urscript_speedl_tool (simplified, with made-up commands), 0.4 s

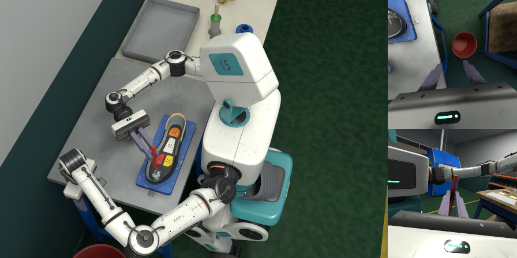R -103 1325 704, 58 0 -81, -81 -3 -58, 14. L -317 1402 581, 0 100 0, -30 0 -95, 70. Base. Camera 1530, 2 85 52, 100 -3 0

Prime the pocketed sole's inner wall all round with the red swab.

right: speedl(in_tool([-0.005, -0.029, 0.008, 0.02, 0.11, 0.05]), a=5)
right: rq_move(255)
left: speedl(in_tool([0.000, 0.000, 0.000, 0.00, 0.00, 0.00]), a=5)
left: rq_move(116)
set_base([0.000, 0.000, 0.000])
